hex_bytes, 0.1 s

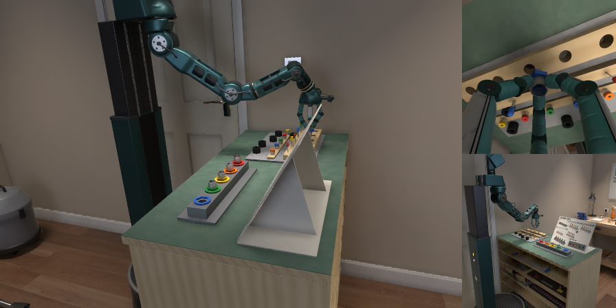R 314 359 1328, 1 100 0, -96 0 -30, 18, tips 0 -17 151, 15 9 152, -15 9 152. Base. Camera 1332, -2 33 94, 100 7 0

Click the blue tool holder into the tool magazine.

8BA8D67D57EC80B870E8480080D8007E67F37F380D7F37F3800800800
